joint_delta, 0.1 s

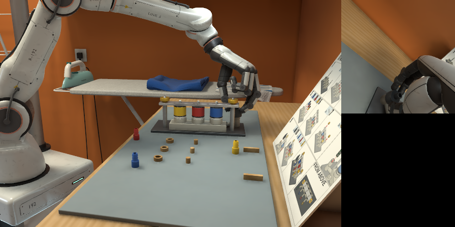R joints -50 21 84 -53 63 31, 563 445 82, 4 -18 -98, 97 25 0, 27, tips 21 41 177, 34 90 178, 9 90 178, -14 57 94, -30 56 84. Torso joints 368. Base. Camera 872 -499 320, -49 83 -26, 86 50 -1

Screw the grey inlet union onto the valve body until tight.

R478560417413662590485t503507499i499497499m500499499r500500499l500500499 B500500500
